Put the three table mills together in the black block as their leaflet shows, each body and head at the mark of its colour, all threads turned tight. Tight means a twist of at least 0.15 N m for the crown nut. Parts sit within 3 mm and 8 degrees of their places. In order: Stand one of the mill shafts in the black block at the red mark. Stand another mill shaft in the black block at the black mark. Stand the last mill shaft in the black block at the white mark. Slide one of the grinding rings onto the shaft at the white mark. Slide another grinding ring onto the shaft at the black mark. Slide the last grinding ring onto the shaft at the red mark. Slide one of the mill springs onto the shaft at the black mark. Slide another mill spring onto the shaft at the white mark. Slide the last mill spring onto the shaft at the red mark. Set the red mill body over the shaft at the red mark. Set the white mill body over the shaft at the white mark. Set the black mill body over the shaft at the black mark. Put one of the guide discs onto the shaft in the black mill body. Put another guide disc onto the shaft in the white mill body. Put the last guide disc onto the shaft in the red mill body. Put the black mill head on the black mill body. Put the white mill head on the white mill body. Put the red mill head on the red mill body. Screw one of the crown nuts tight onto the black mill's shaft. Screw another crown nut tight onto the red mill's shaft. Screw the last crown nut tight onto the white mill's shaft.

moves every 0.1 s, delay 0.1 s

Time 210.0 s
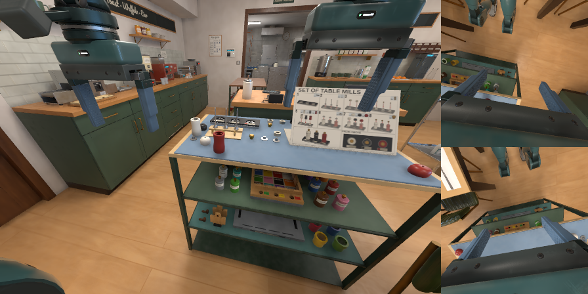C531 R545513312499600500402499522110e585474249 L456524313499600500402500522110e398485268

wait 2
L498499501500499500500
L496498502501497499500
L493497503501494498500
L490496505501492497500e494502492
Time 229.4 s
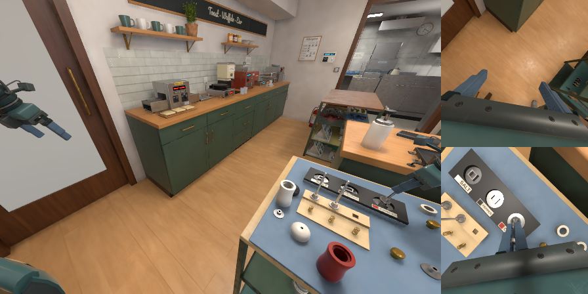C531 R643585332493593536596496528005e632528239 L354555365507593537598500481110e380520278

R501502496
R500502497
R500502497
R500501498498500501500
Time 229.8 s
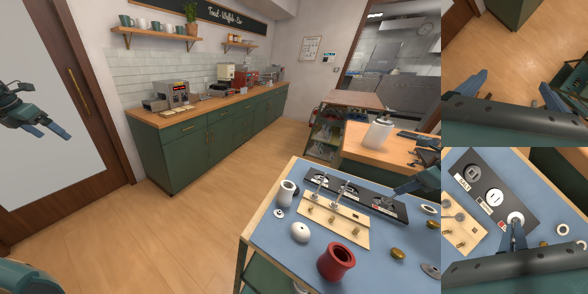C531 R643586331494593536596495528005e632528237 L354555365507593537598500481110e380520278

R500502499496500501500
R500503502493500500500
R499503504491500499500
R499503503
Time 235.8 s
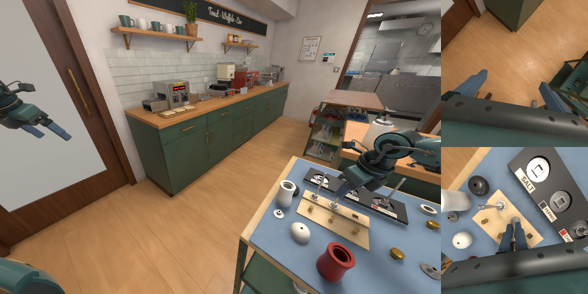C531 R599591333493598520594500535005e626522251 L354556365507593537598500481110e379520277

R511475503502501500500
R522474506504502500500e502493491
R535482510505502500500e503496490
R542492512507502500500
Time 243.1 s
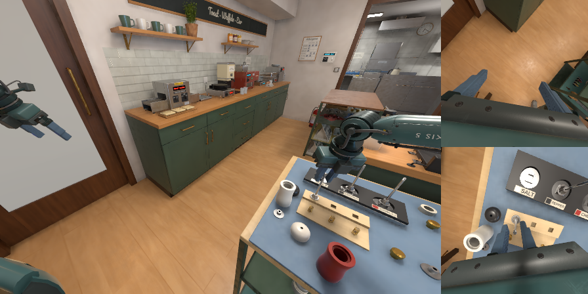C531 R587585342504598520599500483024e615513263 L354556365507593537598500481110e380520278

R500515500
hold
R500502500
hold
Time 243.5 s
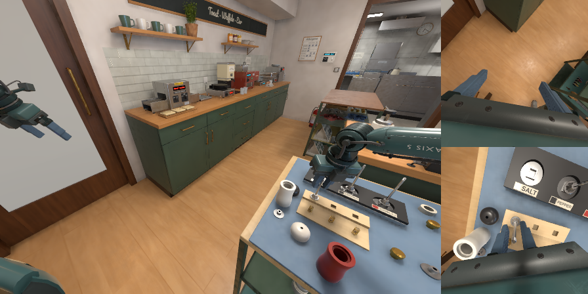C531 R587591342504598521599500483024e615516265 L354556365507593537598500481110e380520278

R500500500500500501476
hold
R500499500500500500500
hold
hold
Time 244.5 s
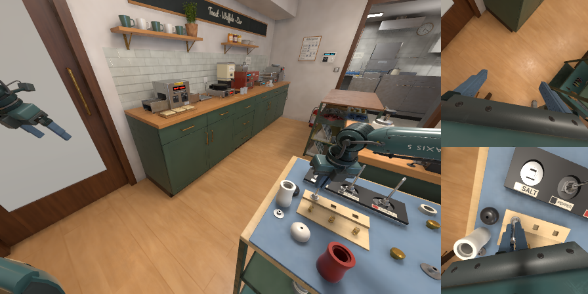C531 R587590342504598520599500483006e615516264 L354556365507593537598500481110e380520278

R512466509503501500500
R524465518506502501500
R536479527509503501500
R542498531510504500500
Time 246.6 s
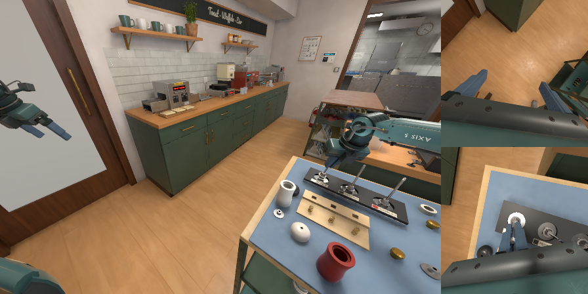C531 R608586364504593536597504478006e613523270 L354556365507593537598500481110e379520278

R500500497
R500500496
R500500496
R500501497
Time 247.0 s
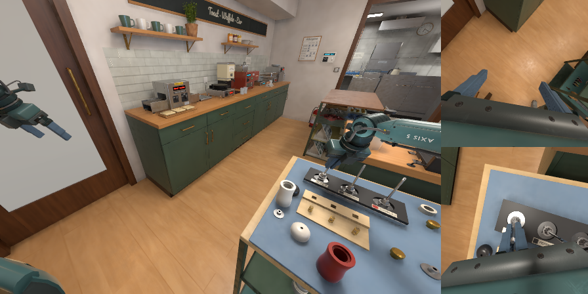C531 R608586363504593536597504477006e614523269 L354556365507593537598500481110e379520278

hold
R500502498498500500500
R500503502494500500500
R501503505491500501500
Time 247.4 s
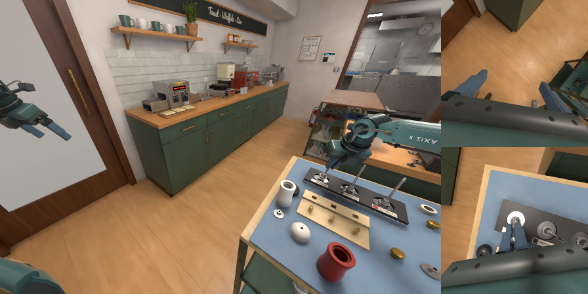C531 R608586363504593537597505478006e614523268 L354556365507593537598500481110e380520277

R500503504
R500502501498500500500
hold
hold
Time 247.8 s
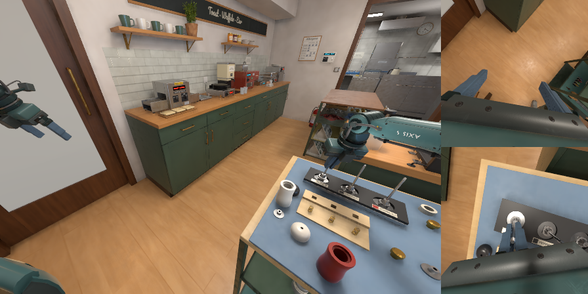C531 R608587364503596529597504477006e610524273 L354556365507593537598500481110e379520277

R500500501497500500500
R500501503495500499500
R500503504494500499500
R500503504495500499500
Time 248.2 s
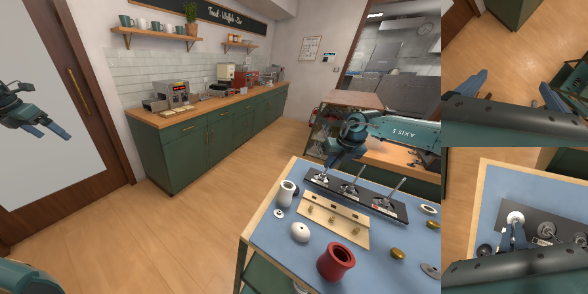C531 R608587365503597526597503477006e608525276 L354556365507593537598500481110e379520277

hold
hold
hold
R501500500500500500513
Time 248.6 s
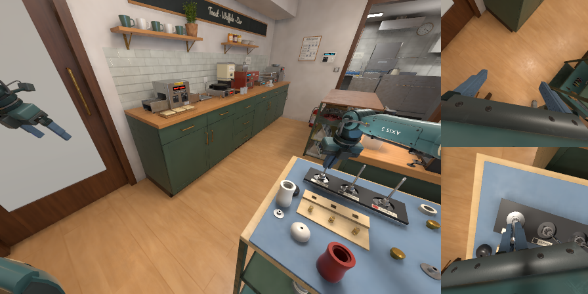C531 R608588365504598521597501477006e604527279 L354556365507593537598500481110e380520278

hold
hold
hold
R500498500500501500500
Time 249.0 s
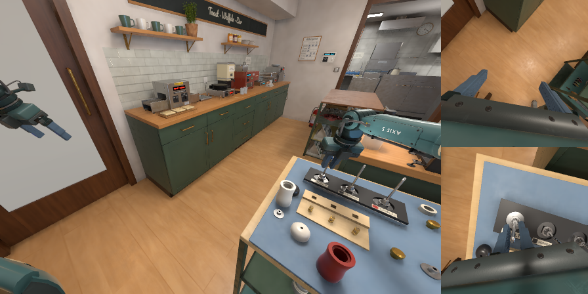C531 R608588365504598521597501477019e604527279 L354556365507593537598500481110e380520278

R500490500501502500500
R500479501501505500500
R501465501502510500500
R500453501503514499500
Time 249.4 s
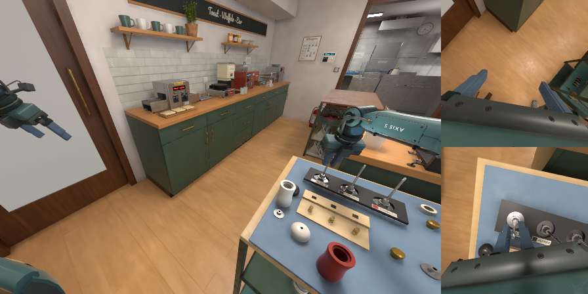C531 R608584366505598522597501474019e604525279 L354556365507593537598500481110e379520278

R501447500503516498500
R502446499502517498500e487473499
R504452496502518498500e488474497
R507462490503518498505
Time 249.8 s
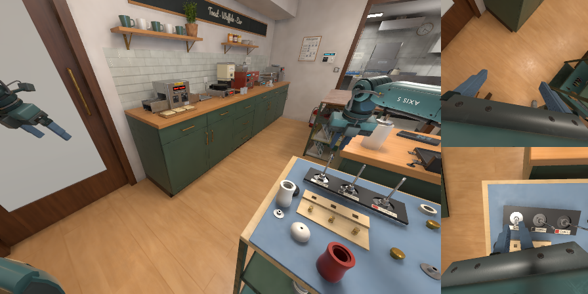C531 R609563366512597523588501453019e601514278 L354556365507593537598500481110e379520278

R515484479503518498500
R522505467502517498506
R525520460502517498500e538501464
R525524459502517498504
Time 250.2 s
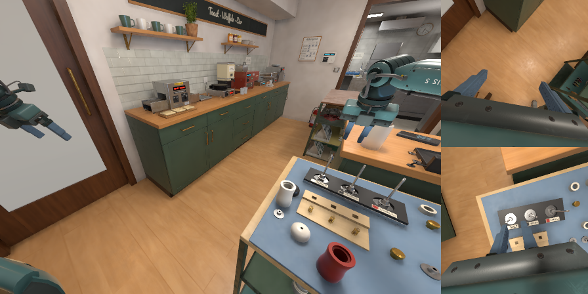C531 R614555357521595523573500432028e606507269 L354556365507593537598500481110e380520277

R525526458502517498500e533511465
R525526458501517498504e530515466
R526526458501517498500e527519468
R526526458501517498505e524521468
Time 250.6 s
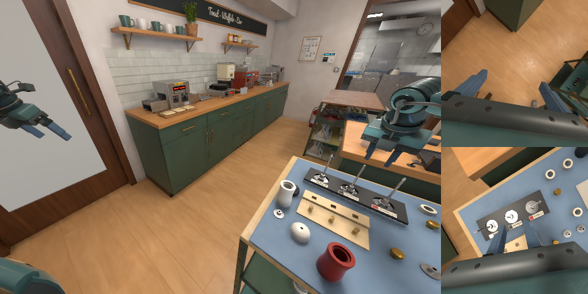C531 R625565339529594520553501416036e620511254 L354556365507593537598500481110e380520278

R525525457501517497500
R525525457500517497504
R525525457500516497500e515520469
R525526457500516497504e514526469
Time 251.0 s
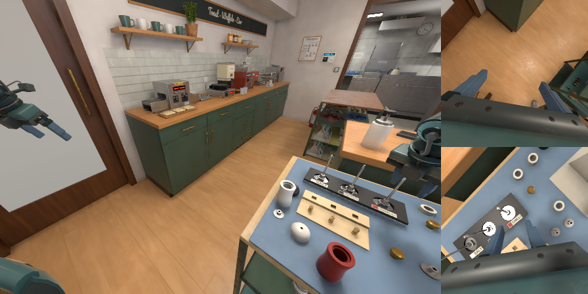C531 R636576321537592513531501405045e629519240 L354556365507593537598500481110e379520278

R525526457500517497500e511524470
R525525458500517497504
R524526459500517497500
R521528463500517497500
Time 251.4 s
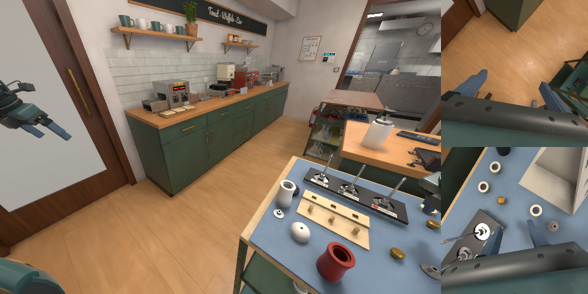C531 R647587303543590503506500400053e634529227 L354556365507593537598500481110e379520278

R514526474499513498500
R507520487499509498500
R503511495500505499500
R501504499
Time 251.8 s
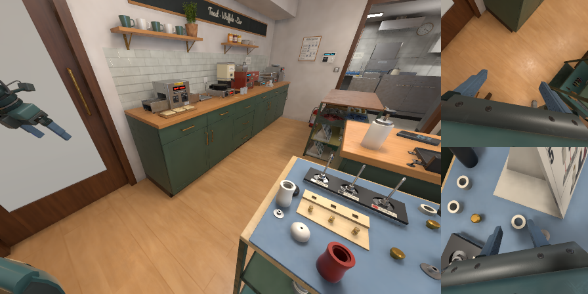C531 R654597291546588494487500401053e635534221 L354555365507593537598500481110e379520278

R500500500500500500500
hold
R500501500
R503505498
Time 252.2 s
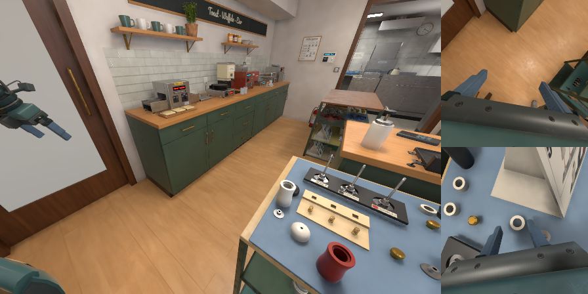C531 R654598291546588493485500401053e635534221 L354556365507593537598500481110e380520278

R506510496
R507515495
R506518496
R503516497
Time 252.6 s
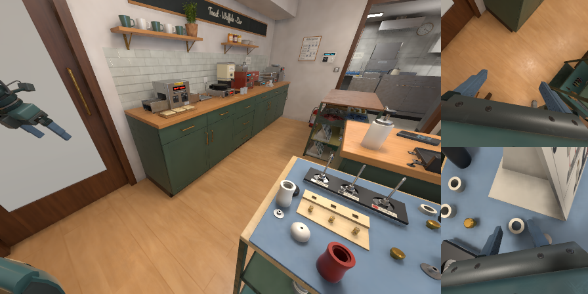C531 R656602290547588493485500401053e635535221 L354556365507593537598500481110e379520278

R501510499e501506500
R500505500
hold
hold
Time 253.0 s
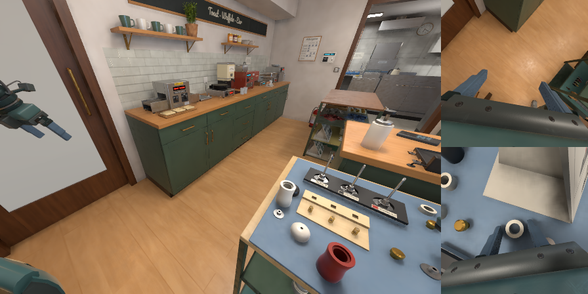C531 R657607289547588493485500401053e635537221 L354556365507593537598500481110e379520278

R500499500500500500460
R500500500500500500460
R500500500500500500460
R500500500500500500462
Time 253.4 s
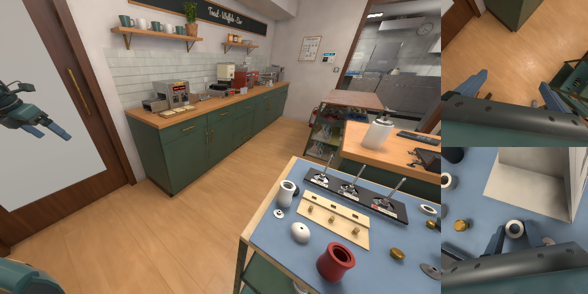C531 R657607289547588493485500401038e635537221 L354556365507593537598500481110e379520277

hold
hold
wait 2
R499491502
R497481505500499500500
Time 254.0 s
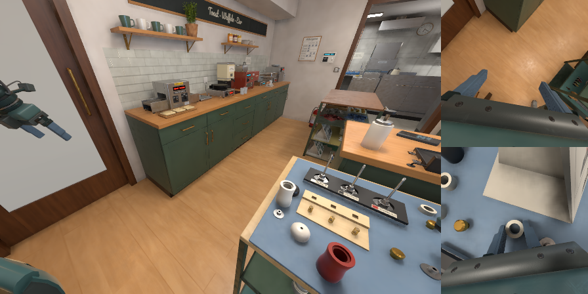C531 R657607289547588493485500401034e635537221 L354556365507593537598500481110e379520277

R489472515500496500500
R481468525500493500500
R475470533500491500500
R472474538500489500500
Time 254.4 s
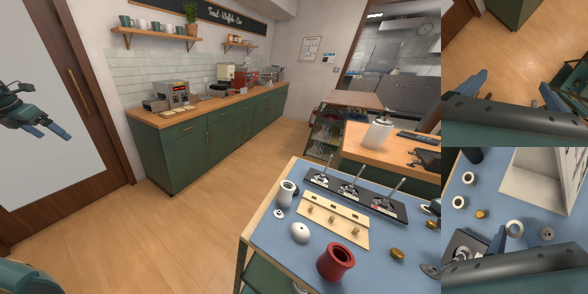C531 R651595297547588497492500400034e635535224 L354556365507593537598500481110e379520277

R470478540500489500500
R469481541500489500500e490484536
R469483541500489500500e488484535
R469484541500488500500e486486535
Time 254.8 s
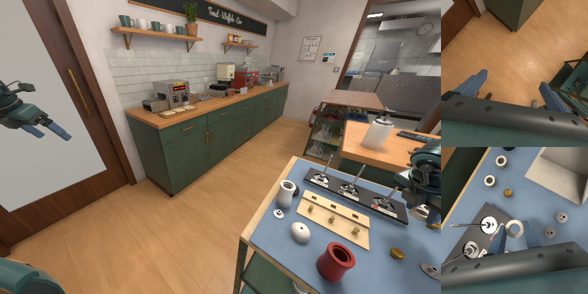C531 R638586314547588504509500400034e632529237 L354556365507593537598500481110e379520277

R469484541500488500500
R469485542500488500500
R468485542501488500500
R468485542501488500500
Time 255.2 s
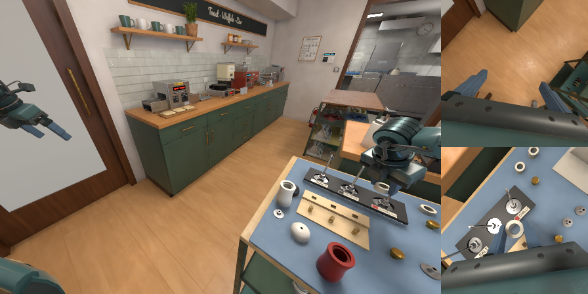C531 R625579332545588512526500403034e626524252 L354556365507593537598500481110e379520277

R468485542500489500500
R468485542500489500500
R468485541501489499500
R470485539501489499500
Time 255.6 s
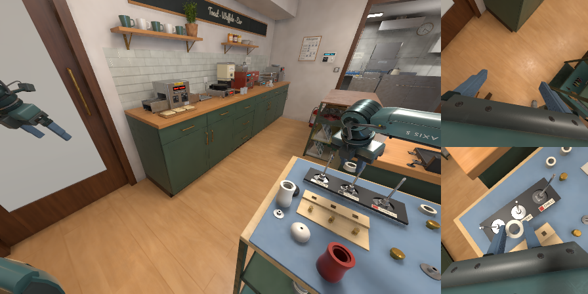C531 R611573349542589519542500409034e615521267 L354556365507593537598500481110e379520277

R477488531500491500500
R484492521500494500500
R492496510501497500500
hold
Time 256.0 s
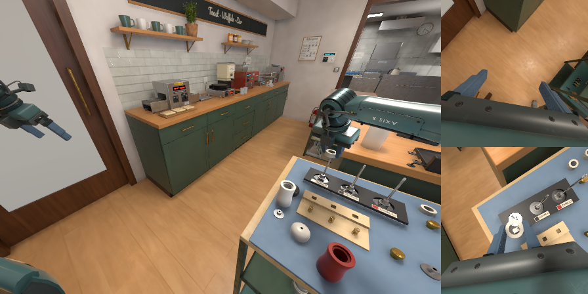C531 R602569361540588524552500414034e605520276 L354556365507593537598500481110e379520277

R500500500
hold
R501500501
R507500504
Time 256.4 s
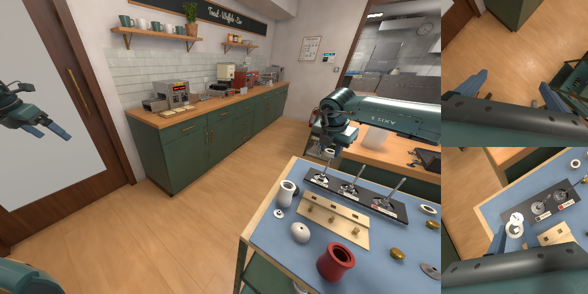C531 R601569361540588525552500415034e605520277 L354556365507593537598500481110e379520277

R513501507
R517502509501500500500
R516503509
R510510506501500500500
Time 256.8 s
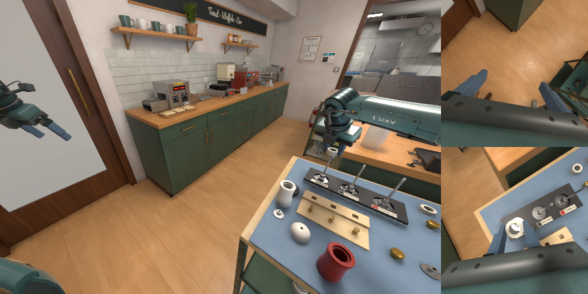C531 R607569364540588525552501415034e604521278 L354556365507593537598500481110e379520277

R503520502
R501532500e503510500
R500542500
R500544500
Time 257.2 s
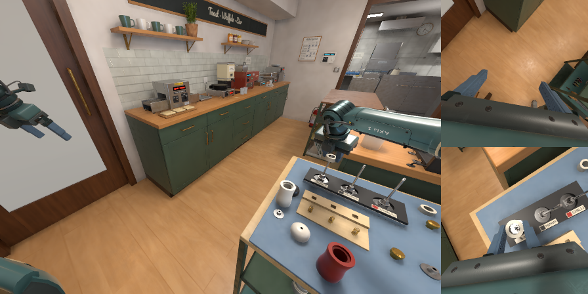C531 R609580365540588526552501415034e604525278 L354556365507593537598500481110e379520278

R499542500
R500533500
R500525500
R500517500
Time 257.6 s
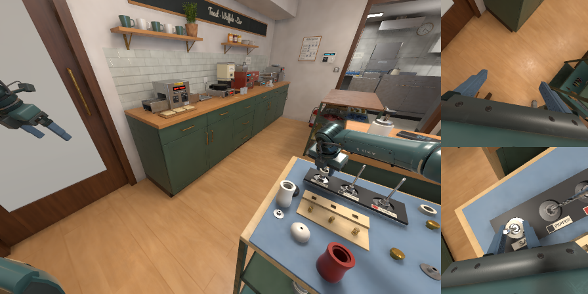C531 R609596365540588525552501414034e605532280 L354556365507593537598500481110e379520277

R500512500
hold
hold
R500500500
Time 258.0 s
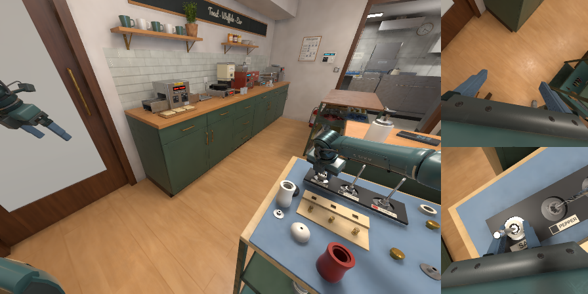C531 R609600365540588526552501414034e604535280 L354556365507593537598500481110e379520277

hold
R500500500500499500515
hold
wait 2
R499499499
